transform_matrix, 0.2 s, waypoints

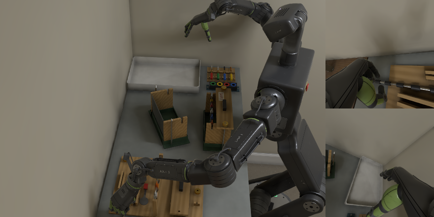R 470 -246 330, 0 0 -100, 100 1 0, 96, tips 15 -12 123, 21 106 124, 4 106 125, -13 107 122, -28 104 102. L 452 600 54, -6 -9 -99, -57 -81 11, 11, tips 17 -27 106, 18 -63 108, 6 -43 74, -10 -40 66, -22 -39 59. Base. Camera -61 1376 1390, 30 -68 -67, -92 -40 -1
right matrix: -0.008 1.000 -0.003 0.470 1.000 0.008 -0.002 -0.246 -0.002 -0.003 -1.000 0.330; gripper: 0.096; thumb: 0.015 -0.012 0.123; index: 0.021 0.106 0.124; middle: 0.004 0.106 0.125; ring: -0.013 0.107 0.122; little: -0.028 0.104 0.102
left matrix: 0.818 -0.573 -0.059 0.452 -0.576 -0.813 -0.088 0.600 0.003 0.106 -0.994 0.054; gripper: 0.011; thumb: 0.017 -0.027 0.106; index: 0.018 -0.063 0.108; middle: 0.006 -0.043 0.074; ring: -0.010 -0.040 0.066; little: -0.022 -0.039 0.059
base: 0.000 0.000 0.000

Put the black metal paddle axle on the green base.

right matrix: -0.008 1.000 -0.003 0.470 1.000 0.008 -0.001 -0.246 -0.001 -0.003 -1.000 0.330
left matrix: 0.673 -0.738 -0.040 0.454 -0.739 -0.671 -0.053 0.593 0.012 0.065 -0.998 0.048; gripper: 0.004; thumb: 0.018 -0.034 0.104; index: 0.019 -0.057 0.106; middle: 0.006 -0.043 0.072; ring: -0.010 -0.040 0.064; little: -0.021 -0.039 0.057
